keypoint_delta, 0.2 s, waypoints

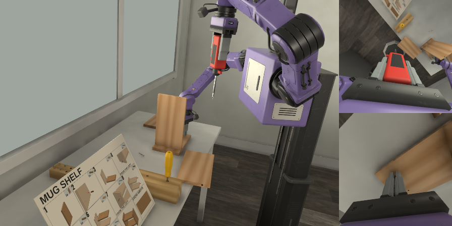R 132 655 1485, 0 100 0, -68 0 -73, 6. L 177 125 956, -1 100 1, -30 -2 95, 46. Base. Camera 1458, 3 34 94, 100 -7 0

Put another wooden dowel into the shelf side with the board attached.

R502514499494500498502500506 L499499501503501490497500509 B500500501
